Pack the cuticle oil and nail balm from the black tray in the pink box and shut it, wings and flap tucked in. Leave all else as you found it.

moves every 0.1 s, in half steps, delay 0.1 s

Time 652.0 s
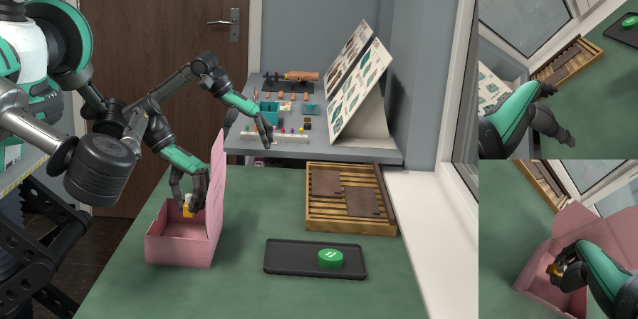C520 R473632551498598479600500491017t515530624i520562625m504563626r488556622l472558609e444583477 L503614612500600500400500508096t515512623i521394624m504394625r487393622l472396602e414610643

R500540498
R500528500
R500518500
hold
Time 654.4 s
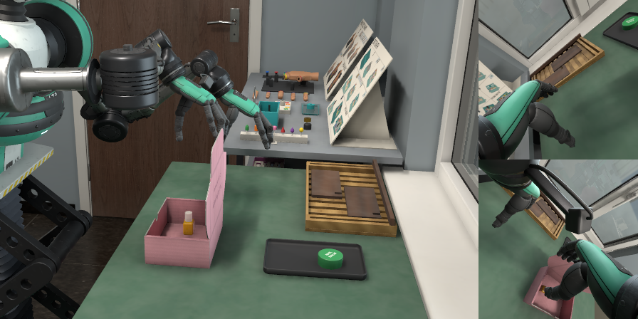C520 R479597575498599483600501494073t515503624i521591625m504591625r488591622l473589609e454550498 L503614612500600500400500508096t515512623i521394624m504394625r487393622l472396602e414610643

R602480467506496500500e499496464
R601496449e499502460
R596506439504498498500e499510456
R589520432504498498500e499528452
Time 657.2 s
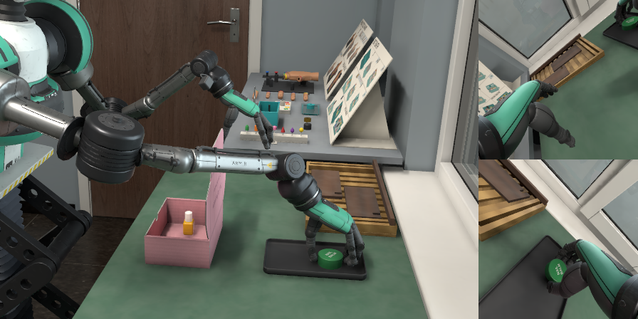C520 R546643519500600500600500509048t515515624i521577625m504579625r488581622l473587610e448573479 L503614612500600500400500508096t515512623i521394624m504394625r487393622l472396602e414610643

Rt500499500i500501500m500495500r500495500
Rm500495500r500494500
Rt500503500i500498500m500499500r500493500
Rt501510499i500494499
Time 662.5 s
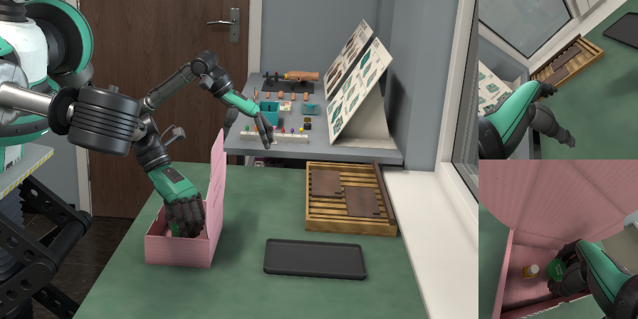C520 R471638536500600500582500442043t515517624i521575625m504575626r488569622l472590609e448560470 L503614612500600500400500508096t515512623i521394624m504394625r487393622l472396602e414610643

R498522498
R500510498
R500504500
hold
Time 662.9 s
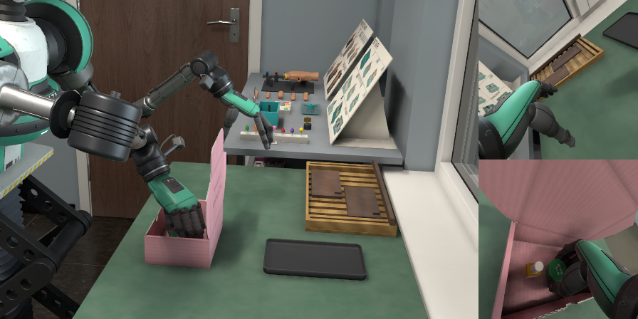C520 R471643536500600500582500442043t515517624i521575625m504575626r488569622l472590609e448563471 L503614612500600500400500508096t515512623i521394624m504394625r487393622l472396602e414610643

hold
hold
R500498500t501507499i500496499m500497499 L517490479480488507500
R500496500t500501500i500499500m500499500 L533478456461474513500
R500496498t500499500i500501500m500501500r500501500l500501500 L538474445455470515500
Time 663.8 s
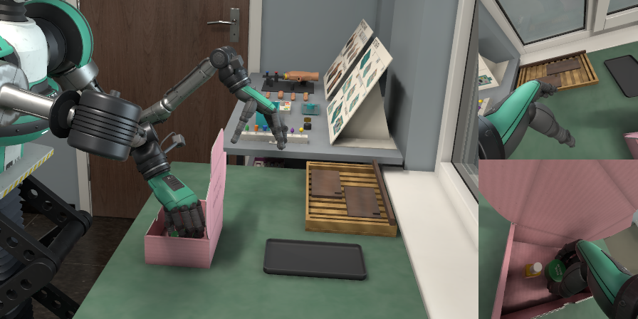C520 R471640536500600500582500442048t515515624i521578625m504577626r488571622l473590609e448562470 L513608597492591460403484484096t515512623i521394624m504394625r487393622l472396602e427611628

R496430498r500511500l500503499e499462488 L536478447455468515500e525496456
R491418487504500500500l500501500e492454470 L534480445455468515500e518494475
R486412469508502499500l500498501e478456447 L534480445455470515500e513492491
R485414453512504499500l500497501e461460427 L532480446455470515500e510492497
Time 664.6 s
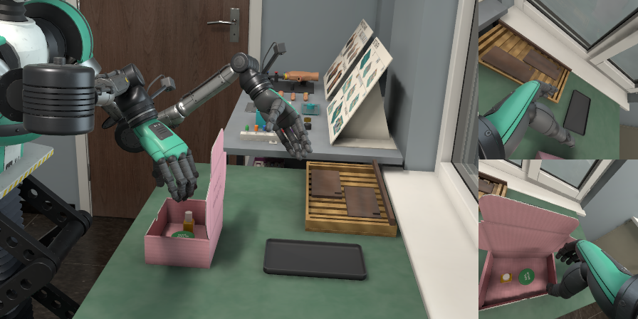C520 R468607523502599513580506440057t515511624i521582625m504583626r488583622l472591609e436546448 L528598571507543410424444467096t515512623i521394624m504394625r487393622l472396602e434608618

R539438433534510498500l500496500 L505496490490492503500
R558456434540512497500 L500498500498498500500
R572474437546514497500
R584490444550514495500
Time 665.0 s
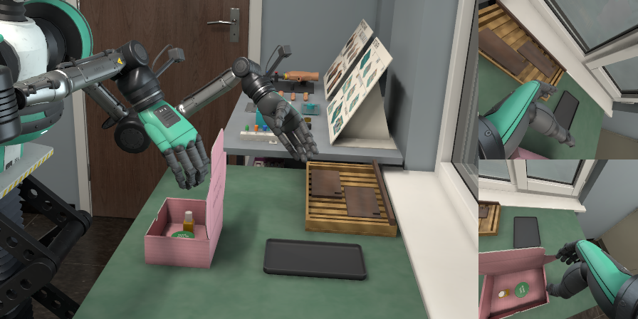C520 R479593508506591541575523438057t515511624i521582625m504583626r488583622l472586609e411547429 L531596567513533406429437468096t515512623i521394624m504394625r487393622l472396602e435608616

R591502456550514495500
R596510467550516495500
R599514477550516495500 L500500502
R599516487550514495500e525516510
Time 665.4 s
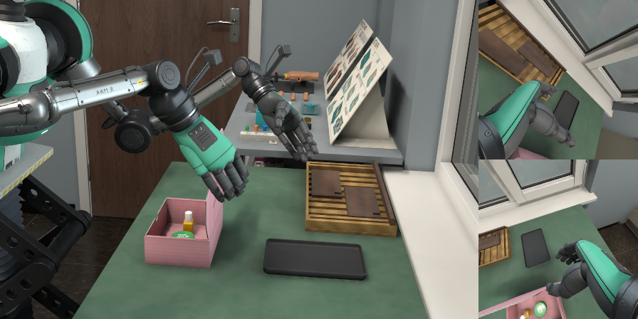C520 R499593500515570570569543442057t515511624i521582625m504583626r488583622l472585609e407552427 L531596567513533406429438468096t515512623i521394624m504394625r487393622l472396602e435608617

R600518493548516495500e535516516
R598518499546516495500
R590518502544514495500
R556514502528510496500
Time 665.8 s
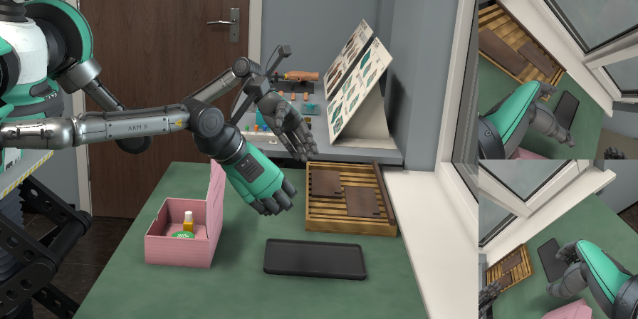C520 R518595499524544586566558452057t515511624i521582625m504583626r488583622l472585609e414555430 L531596567513533406429438468096t515512623i521394624m504394625r487393622l472396602e435609617

hold
R500502504
hold
hold
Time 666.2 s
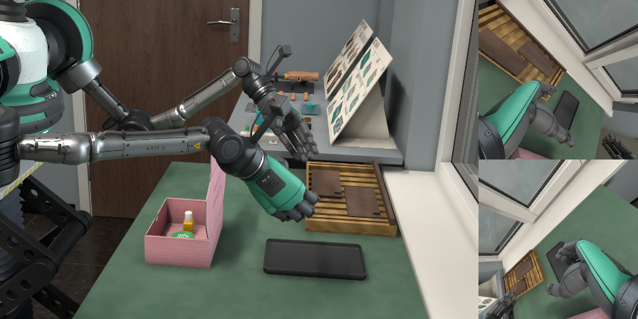C520 R526596499529533590565562457057t515511624i521582625m504583626r488583622l472585609e417558432 L531596567513533406429438468096t515512623i521394624m504394625r487393622l472396602e435609617

hold
R500502504
R498502504
hold
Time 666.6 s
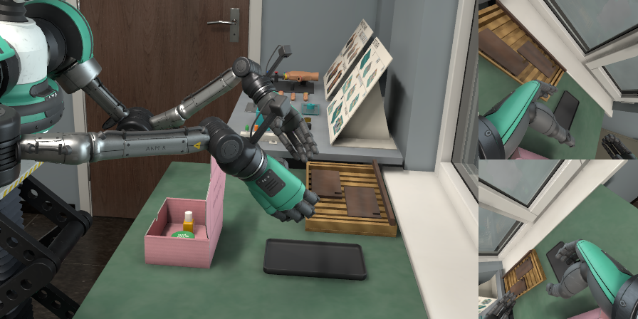C520 R526596500529533590565562456057t515511624i521582625m504583626r488583622l472585609e417558433 L531596567513533406429438468096t515512623i521394624m504394625r487393622l472396602e435609617

hold
hold
R500500500 B496500500
B484500500
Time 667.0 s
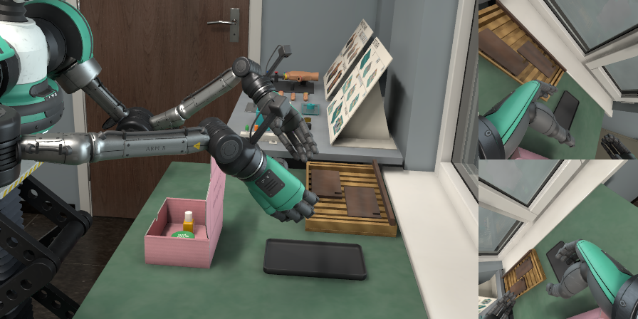C520 R525597500529533590565563456057t515511624i521582625m504583626r488583622l472585609e417558433 L531596567513533406429437468096t515512623i521394624m504394625r487393622l472396602e435609617

B468500499
B456501499
B450501499
B451501499
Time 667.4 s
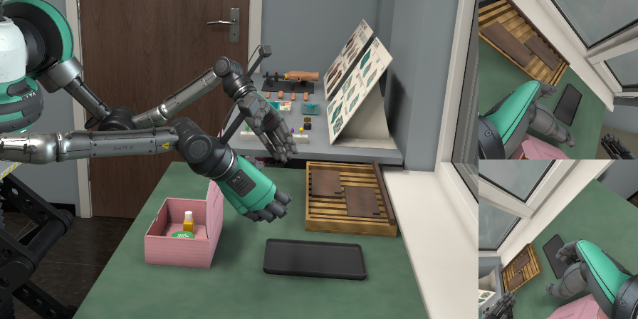C520 R510596501529533590565563456057t515511624i521582625m504583626r488583622l472585609e405558434 L516596568512533406429438469096t515512623i521394624m504394625r487393622l472396602e423609618

B459501499
B473500500
B488500500
hold
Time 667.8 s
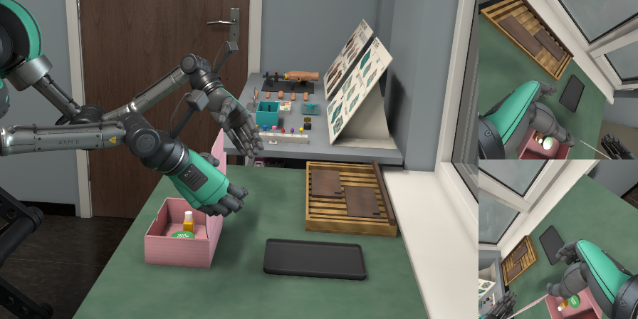C520 R494596503529533590565562456057t515511624i521582625m504583626r488583622l472585609e387558435 L500595570513533406428438469096t515512623i521394624m504394625r487393622l472396602e405609619

hold
hold
hold
hold
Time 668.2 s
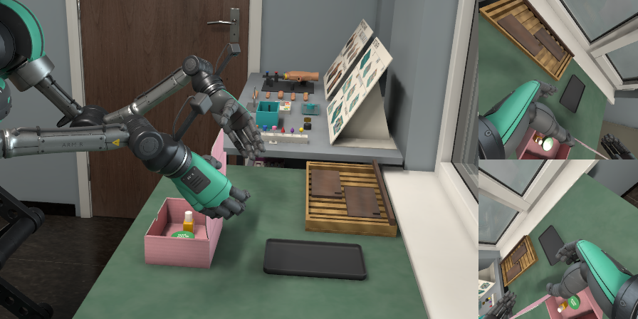C520 R495597502529533590565563456057t515511624i521582625m504583626r488583622l472585609e387558435 L501596570512533406429437469096t515512623i521394624m504394625r487393622l472396602e405609619

hold
hold
hold
hold
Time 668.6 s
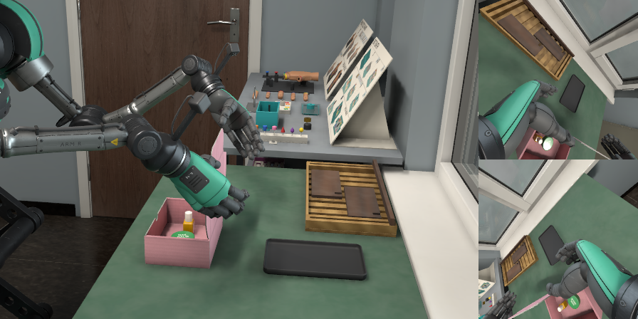C520 R495597502529533590564563456057t515511624i521582625m504583626r488583622l472585609e387558435 L501596569512533406429437469096t515512623i521394624m504394625r487393622l472396602e405609619

hold
Re500518502
Re496536502
Re494544504
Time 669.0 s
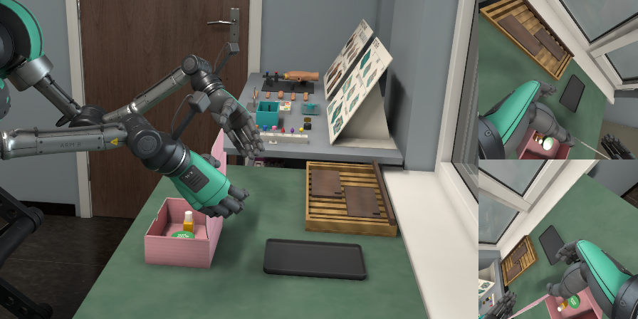C520 R495596502529533590565563456057t515511624i521582625m504583626r488583622l472585609e387560436 L501596570512533406428438469096t515512623i521394624m504394625r487393622l472396602e405609619

Re497544508
R500498502e497544510
Re499546512
Re499550514
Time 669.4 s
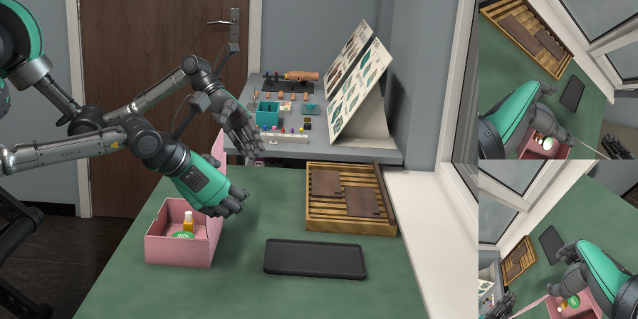C520 R495596502529533590564563456057t515511624i521582625m504583626r488583622l472585609e386569437 L501596570512533406428438469096t515512623i521394624m504394625r487393622l472396602e405608619

R500500502e499550518
Re500550524
R498498502e500552528
R498500502500498500500e502554532
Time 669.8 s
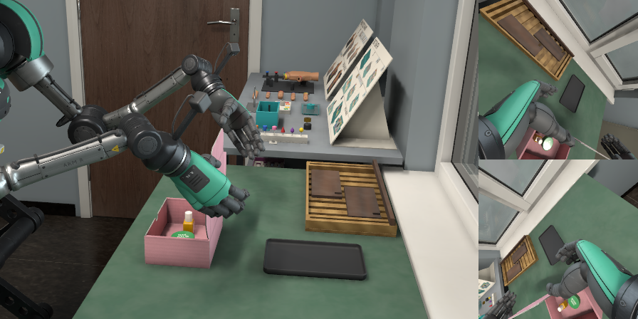C520 R495596502529533590564563456057t515511624i521582625m504583626r488583622l472585609e386580441 L501596569512533406428438469096t515512623i521394624m504394625r487393622l472396602e405609619

Re505556538
Re505554542
Re503544538
hold
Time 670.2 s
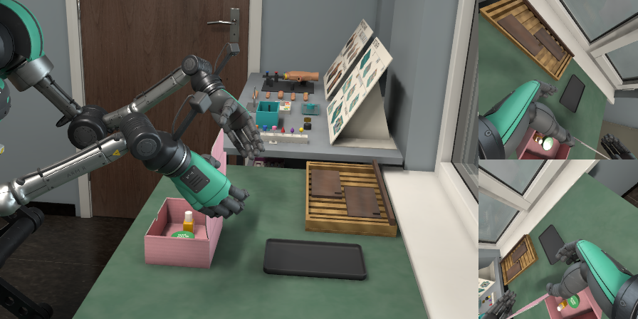C520 R495597502528533590564563456057t515511624i521582625m504583626r488583622l472585609e387594451 L501596569512533406429437469096t515512623i521394624m504394625r487393622l472396602e405609619

hold
hold
hold
Rt506503501i500505500m500501500
Rt532519498i501523497m500514501r499506500l500501500
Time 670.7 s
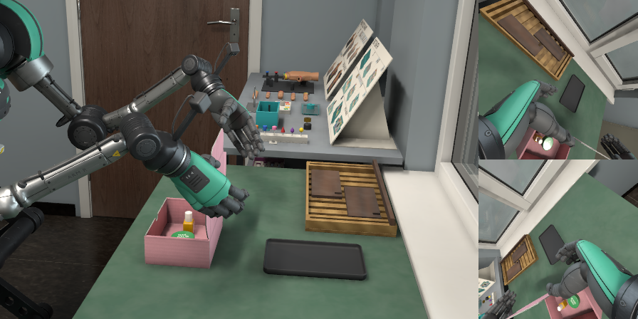C520 R495597502529533590565563456057t515511624i521583625m504583626r488583622l472585609e387594451 L501596569512533406429438469096t515512623i521394624m504394625r487393622l472396602e405609619

Rt551543485i503541487m500539497r498524498l497508498
Rt547563467i505548476m500557485r497545489l493520492
Rt515569456i504535477m501549479r496548480l491527484
Rt488554463m501525484r497534479l492525482
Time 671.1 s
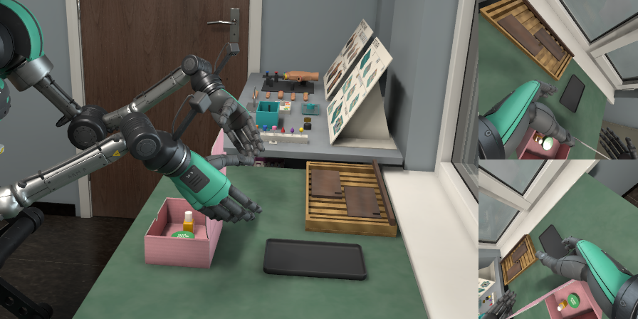C520 R495597502529533590565563456049t575575594i526636604m504641614r484628612l466605601e387594451 L501596569512533406429438469096t515512623i521394624m504394625r487393622l472396602e405609619

Rt482529480i501507493m500509491l495515487
Rt491508495i501503497m500506493r499506493l498507493
Rt495502500m500505495l499504495
Rt497501500i500501499 Lt507496501i500497499m500499500
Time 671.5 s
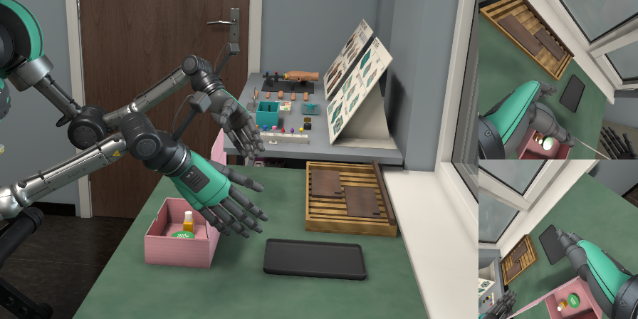C520 R495597502529533590565563456030t558603575i527643597m504653602r482644598l461621587e387594451 L501596569512533406429438469096t515512623i521394624m504394625r487393622l472396602e405609619

Lt537473501i501491496m500491499r500496499
Lt557443487i503475486m500478495r499487495l497496497
Lt549419466i505470479m500462483r497472485l494491493
Lt509414453i504473478m500465480r496470480l490484486
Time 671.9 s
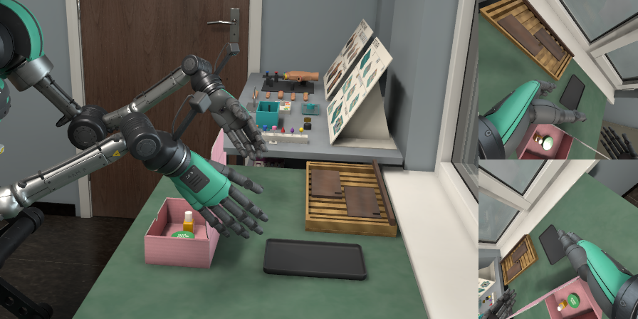C520 R495597502529533590565563456030t556604574i527643597m504654602r482644597l460623585e387594451 L501596569512533406429437469073t574458611i524372613m504369619r486378616l470393601e405609619

Lt485441465i503485485m501479484l491484485
Lt479471483m501492492r498490491l494490489
Lt486489494m500497497r499495495
Lm500497496l499497496
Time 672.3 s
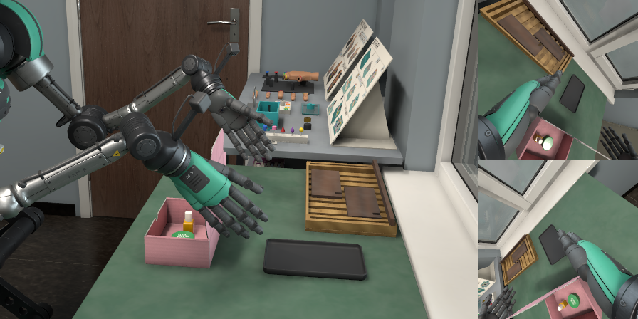C520 R495597502529533590565563456030t556604574i527643597m504654602r482644597l460623585e387594451 L501596570512533406429438469030t561400576i526360602m505349606r483356599l461380589e405609619

R501502518502500500500 L496502476498500500500m500497496l499497497e498500506
R503508544506500500500 L491508438494500502500m500499499e498502498
R496510556506500500500 L483512429494500502500l499498497e494506494
R486508549 L476510446m500501501l499498497e490506505
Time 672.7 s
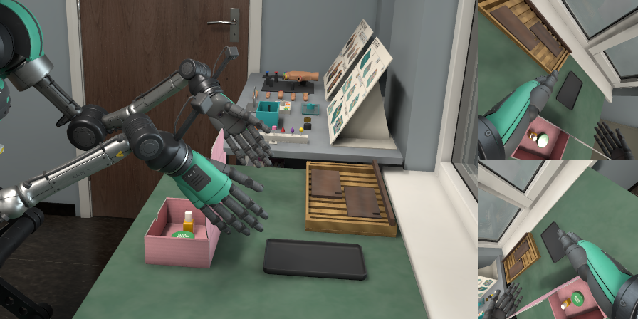C520 R495598509528531591565564458030t556604574i527643597m504654602r482644597l460623585e388595453 L500597561512531406429436470029t556396574i526360601m504346601r483355597l460378586e405609620

R477506538500502500500 L469506466l500500499e485508511
R470506532500504500500 L464504477500498500500e478514506
R466504527500506500500 L460504481500494500500e474518500
R464504525500506500500 L460504479500492500500
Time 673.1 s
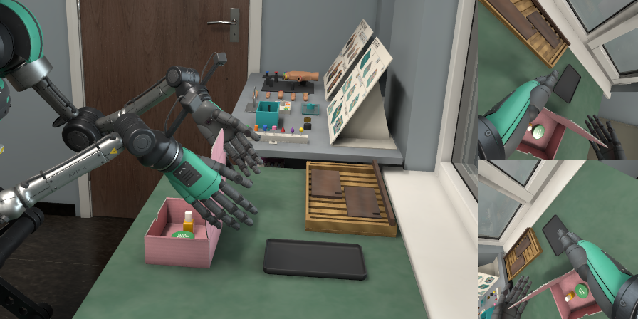C520 R490599517531530590564564457030t556604574i527643597m504654602r482644597l460623585e386598455 L493599554513530406430436469028t556396574i526360601m504347602r483355597l460377585e402611620

R468504528500510500500l500500501 L464504475500490500500l500501501
R475506536500514500500 L468506468498486500500l500501501e477516494
R481506546502518500500 L473506460498482500500l500501502e486510499
R489504545502518500500l500497503 L483504461498482500500l500501502e493506492
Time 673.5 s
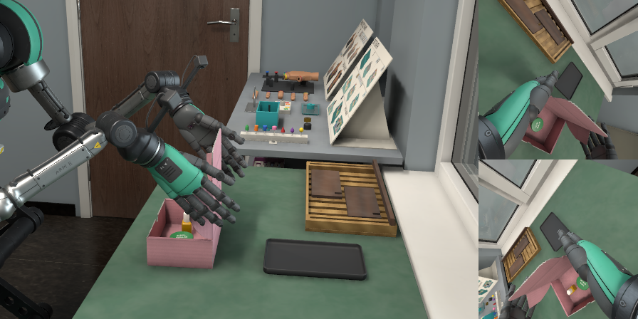C520 R484600523539531587560563451030t556604574i527643597m504654602r482644597l461624584e382601455 L486600548522531408433436462028t556396574i526360601m504347602r483355597l460377584e396614620

R497504540498514500500l500497503 L491502463502488500500e507498489
R505506538492506501500l499498502 L497504462508494499500e519490491
R496508528489502493500l499500500 L492508473509498491500
R477510520493500480500t499500500r500499502l499500499 L475510486504500478500t499500500
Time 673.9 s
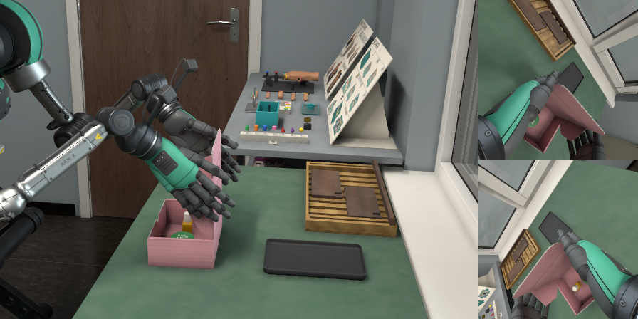C520 R484601530546534582555561443029t555604573i527643597m504654602r482645596l460622586e384604460 L485601541531534411436439454028t556396573i527360601m504347602r483354597l460376584e398614618

R461514519496498470500r500499502l499500499 L457514489498502470500
R455516519497498464500t499499503 L451516492495502464500t499501502i500497496
R455520519497498462500t502498503l500499501 L453520491495502462500t500501503i500496495l499502502
R457524519497496460500t501498504l500500501 L455526491495502460500t501502503i500496495
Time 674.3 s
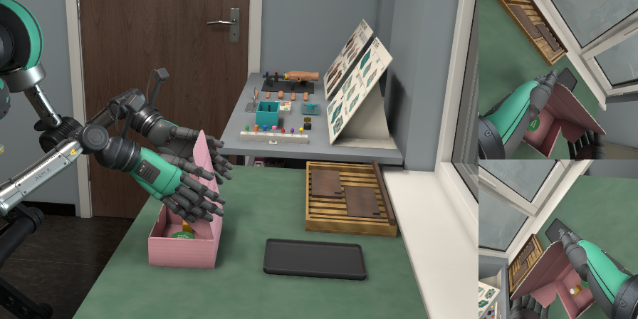C520 R476604531555524580568542440028t555606572i527643597m504654602r482645597l459623584e369610458 L476604542540524411422458454027t555395572i527359600m504347602r483354597l460377585e382620625

R461528517497496460500 L457528491495504462500t499501504i500496495
R463528519497496464500l500499501 L461530491495504464500t500502504i500497495r499501501
R465530521498496470500t501497505 L463532493496502470500e428510497
R465534521498498474500 L463534491496502474500t500502504i500498497r499502502e429508487
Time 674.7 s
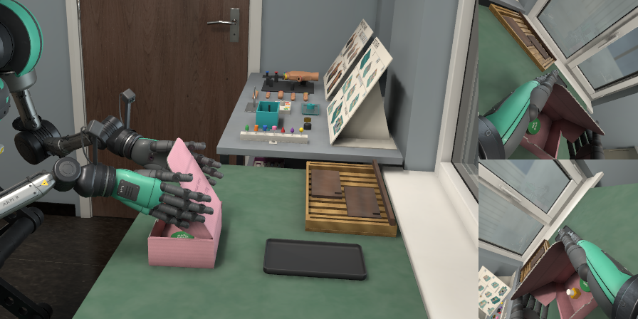C520 R468609531559511580577521440028t556605572i527643597m504654602r483645597l460623584e352615461 L468609543544511411413479455029t557396573i526357598m504347602r483354596l460377585e365622628

R473528518499498482500l501499501 L473528488497502482500t500502504i500499498e447506482
L485516487t498502504r499503504e477502484
R499504516t501496505r499499501 Lt498502504i501499498r498504504l501501501e497502490
Rt501496505l500499502 Lr498505505
